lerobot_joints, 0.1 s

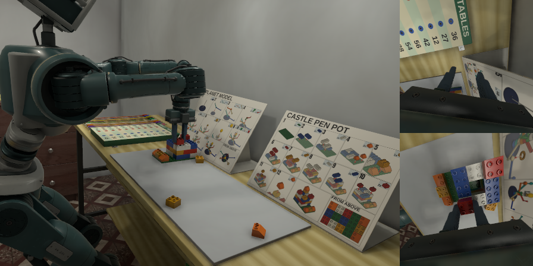R joints 97 16 -102 85 -83 80 -21, 483 -30 98, 0 0 -100, 100 -2 0, 30. L joints 93 21 -86 48 89 -95 92, 622 202 163, 0 -1 -100, 91 -42 1, 48. Torso joints 309. Base. Camera -106 -1029 441, 55 80 -26, 83 -55 8
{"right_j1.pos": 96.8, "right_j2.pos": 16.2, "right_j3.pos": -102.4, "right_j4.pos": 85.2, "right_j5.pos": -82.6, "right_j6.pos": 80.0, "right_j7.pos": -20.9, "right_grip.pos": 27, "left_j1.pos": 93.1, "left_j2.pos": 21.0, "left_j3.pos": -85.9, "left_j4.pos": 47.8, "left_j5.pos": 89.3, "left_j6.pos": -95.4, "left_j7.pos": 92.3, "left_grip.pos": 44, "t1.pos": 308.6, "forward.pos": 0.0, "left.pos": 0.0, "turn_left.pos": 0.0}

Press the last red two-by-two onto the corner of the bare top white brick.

{"right_j1.pos": 95.9, "right_j2.pos": 16.0, "right_j3.pos": -102.8, "right_j4.pos": 84.9, "right_j5.pos": -83.2, "right_j6.pos": 79.2, "right_j7.pos": -21.0, "right_grip.pos": 0, "left_j1.pos": 93.0, "left_j2.pos": 20.8, "left_j3.pos": -86.0, "left_j4.pos": 47.3, "left_j5.pos": 89.2, "left_j6.pos": -95.4, "left_j7.pos": 92.0, "left_grip.pos": 44, "t1.pos": 308.6, "forward.pos": -0.1, "left.pos": -0.1, "turn_left.pos": 0.0}
